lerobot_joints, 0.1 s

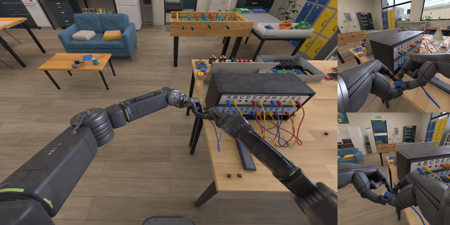R joints 21 43 -34 115 17 -59 96, 555 -170 196, 36 58 -73, 84 -54 0, 2, tips 12 30 104, 13 52 106, 6 37 53, -8 34 48, -18 34 44. L joints 68 7 -83 63 89 -36 26, 567 -156 198, -33 -52 -79, -85 52 0, 12, tips 13 -21 105, 13 -55 105, 6 -37 55, -8 -34 49, -19 -34 45. Torso joints 872. Base. Head 0 48. Camera 133 -2 691, 67 0 -75, 0 -100 0
{"right_j1.pos": 20.7, "right_j2.pos": 42.7, "right_j3.pos": -34.2, "right_j4.pos": 115.3, "right_j5.pos": 16.5, "right_j6.pos": -58.7, "right_j7.pos": 96.0, "right_grip.pos": 2, "right_thumb_x.pos": 12.3, "right_thumb_y.pos": 30.1, "right_thumb_z.pos": 104.2, "right_index_x.pos": 12.8, "right_index_y.pos": 51.7, "right_index_z.pos": 105.8, "right_middle_x.pos": 5.8, "right_middle_y.pos": 36.9, "right_middle_z.pos": 53.4, "right_ring_x.pos": -8.2, "right_ring_y.pos": 34.2, "right_ring_z.pos": 47.7, "right_little_x.pos": -18.1, "right_little_y.pos": 34.0, "right_little_z.pos": 43.5, "left_j1.pos": 68.2, "left_j2.pos": 7.0, "left_j3.pos": -82.7, "left_j4.pos": 62.9, "left_j5.pos": 89.1, "left_j6.pos": -36.0, "left_j7.pos": 25.9, "left_grip.pos": 15, "left_thumb_x.pos": 13.0, "left_thumb_y.pos": -20.8, "left_thumb_z.pos": 104.7, "left_index_x.pos": 12.8, "left_index_y.pos": -54.7, "left_index_z.pos": 105.3, "left_middle_x.pos": 5.8, "left_middle_y.pos": -36.8, "left_middle_z.pos": 54.8, "left_ring_x.pos": -8.1, "left_ring_y.pos": -34.3, "left_ring_z.pos": 48.8, "left_little_x.pos": -18.5, "left_little_y.pos": -34.3, "left_little_z.pos": 44.7, "t1.pos": 872.4, "forward.pos": 0.0, "left.pos": 0.0, "turn_left.pos": 0.0, "pan.pos": 0.0, "tilt.pos": 48.1}

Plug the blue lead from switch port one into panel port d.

{"right_j1.pos": 20.7, "right_j2.pos": 42.7, "right_j3.pos": -34.2, "right_j4.pos": 115.4, "right_j5.pos": 16.5, "right_j6.pos": -58.8, "right_j7.pos": 95.9, "right_grip.pos": 0, "right_thumb_x.pos": 13.3, "right_thumb_y.pos": 42.2, "right_thumb_z.pos": 100.4, "right_index_x.pos": 14.9, "right_index_y.pos": 38.7, "right_index_z.pos": 101.5, "right_middle_x.pos": 5.8, "right_middle_y.pos": 36.9, "right_middle_z.pos": 53.3, "right_ring_x.pos": -8.3, "right_ring_y.pos": 34.4, "right_ring_z.pos": 47.4, "right_little_x.pos": -17.8, "right_little_y.pos": 34.0, "right_little_z.pos": 43.5, "left_j1.pos": 68.2, "left_j2.pos": 7.0, "left_j3.pos": -82.6, "left_j4.pos": 62.8, "left_j5.pos": 89.1, "left_j6.pos": -35.9, "left_j7.pos": 25.8, "left_grip.pos": 18, "left_thumb_x.pos": 13.1, "left_thumb_y.pos": -21.8, "left_thumb_z.pos": 104.7, "left_index_x.pos": 12.3, "left_index_y.pos": -60.4, "left_index_z.pos": 105.1, "left_middle_x.pos": 5.8, "left_middle_y.pos": -37.7, "left_middle_z.pos": 58.2, "left_ring_x.pos": -8.2, "left_ring_y.pos": -34.7, "left_ring_z.pos": 52.5, "left_little_x.pos": -18.5, "left_little_y.pos": -34.3, "left_little_z.pos": 47.7, "t1.pos": 872.4, "forward.pos": 0.1, "left.pos": 0.1, "turn_left.pos": 0.0, "pan.pos": -0.1, "tilt.pos": 48.1}
